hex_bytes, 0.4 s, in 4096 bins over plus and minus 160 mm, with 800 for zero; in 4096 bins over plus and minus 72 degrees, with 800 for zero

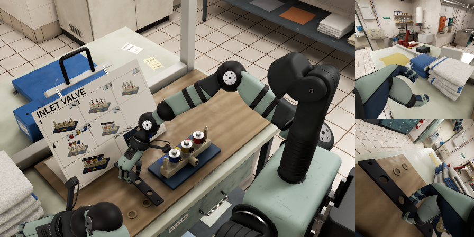R -151 1008 799, -2 100 -1, -71 -2 -70, 25, tips 12 13 105, 20 51 106, 5 51 106, -9 35 49. L -323 792 494, -32 71 62, 89 0 46, 44, tips 13 -11 104, 19 -67 105, 5 -68 105, -8 -33 56. Camera 1060, 0 68 73, 100 0 0

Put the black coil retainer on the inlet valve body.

8825D24E68137FDA00E008008008008008008008047F37F380080A7EB8028077FC800800800733800800800800800800800800800800800800
